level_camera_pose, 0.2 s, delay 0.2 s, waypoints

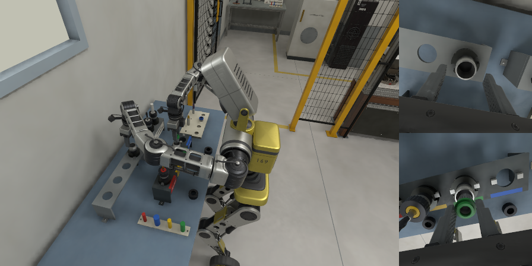R -96 762 845, 0 100 0, 24 0 97, 32. L -327 778 819, -13 99 3, 24 0 97, 58. Base. Camera 980, 2 66 75, 100 -3 0
R476690461500600500524500597032 L418695455487599503524500597058 B500500500

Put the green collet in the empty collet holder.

R476691461500600500523500597021 L418696455486599503523500597058
